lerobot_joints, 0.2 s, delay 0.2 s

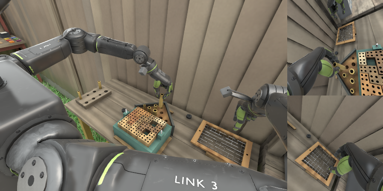R joints -48 114 36 87 104 -40 4, 541 -438 189, -1 0 -100, 99 16 -1, 24, tips 15 20 124, 15 74 126, 6 44 74, -10 40 66, -22 39 59. L joints 99 8 -103 76 97 -45 9, 530 -113 175, -1 0 -100, -51 86 1, 11, tips 15 -33 124, 24 -58 125, 6 -60 125, -10 -43 56, -22 -41 51. Torso joints 448. Base. Camera 35 -378 593, 63 48 -60, 61 -79 1
{"right_j1.pos": -47.7, "right_j2.pos": 113.8, "right_j3.pos": 36.1, "right_j4.pos": 87.5, "right_j5.pos": 104.3, "right_j6.pos": -40.5, "right_j7.pos": 3.5, "right_grip.pos": 25, "right_thumb_x.pos": 15.4, "right_thumb_y.pos": 19.6, "right_thumb_z.pos": 124.2, "right_index_x.pos": 15.0, "right_index_y.pos": 73.8, "right_index_z.pos": 125.7, "right_middle_x.pos": 6.4, "right_middle_y.pos": 43.6, "right_middle_z.pos": 74.1, "right_ring_x.pos": -10.2, "right_ring_y.pos": 40.1, "right_ring_z.pos": 66.2, "right_little_x.pos": -21.8, "right_little_y.pos": 39.3, "right_little_z.pos": 59.3, "left_j1.pos": 99.4, "left_j2.pos": 8.2, "left_j3.pos": -102.9, "left_j4.pos": 76.1, "left_j5.pos": 96.9, "left_j6.pos": -44.6, "left_j7.pos": 8.9, "left_grip.pos": 11, "left_thumb_x.pos": 15.3, "left_thumb_y.pos": -32.9, "left_thumb_z.pos": 124.1, "left_index_x.pos": 24.1, "left_index_y.pos": -57.6, "left_index_z.pos": 125.4, "left_middle_x.pos": 5.9, "left_middle_y.pos": -59.9, "left_middle_z.pos": 124.9, "left_ring_x.pos": -10.1, "left_ring_y.pos": -42.5, "left_ring_z.pos": 55.9, "left_little_x.pos": -21.9, "left_little_y.pos": -41.1, "left_little_z.pos": 51.1, "t1.pos": 447.6, "forward.pos": 0.0, "left.pos": 0.0, "turn_left.pos": 0.0}

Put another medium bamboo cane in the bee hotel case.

{"right_j1.pos": -47.6, "right_j2.pos": 113.8, "right_j3.pos": 36.1, "right_j4.pos": 87.6, "right_j5.pos": 104.3, "right_j6.pos": -40.6, "right_j7.pos": 3.6, "right_grip.pos": 25, "right_thumb_x.pos": 15.5, "right_thumb_y.pos": 19.3, "right_thumb_z.pos": 124.2, "right_index_x.pos": 14.7, "right_index_y.pos": 74.3, "right_index_z.pos": 125.6, "right_middle_x.pos": 6.4, "right_middle_y.pos": 43.7, "right_middle_z.pos": 74.3, "right_ring_x.pos": -10.3, "right_ring_y.pos": 40.1, "right_ring_z.pos": 65.6, "right_little_x.pos": -21.0, "right_little_y.pos": 39.4, "right_little_z.pos": 58.7, "left_j1.pos": 96.8, "left_j2.pos": 5.9, "left_j3.pos": -105.1, "left_j4.pos": 73.9, "left_j5.pos": 94.9, "left_j6.pos": -41.3, "left_j7.pos": 9.6, "left_grip.pos": 0, "left_thumb_x.pos": 16.2, "left_thumb_y.pos": -44.3, "left_thumb_z.pos": 120.6, "left_index_x.pos": 22.8, "left_index_y.pos": -51.9, "left_index_z.pos": 123.4, "left_middle_x.pos": 5.6, "left_middle_y.pos": -54.3, "left_middle_z.pos": 122.4, "left_ring_x.pos": -10.6, "left_ring_y.pos": -42.1, "left_ring_z.pos": 56.0, "left_little_x.pos": -21.4, "left_little_y.pos": -41.2, "left_little_z.pos": 51.1, "t1.pos": 447.2, "forward.pos": 0.0, "left.pos": 0.0, "turn_left.pos": 0.0}
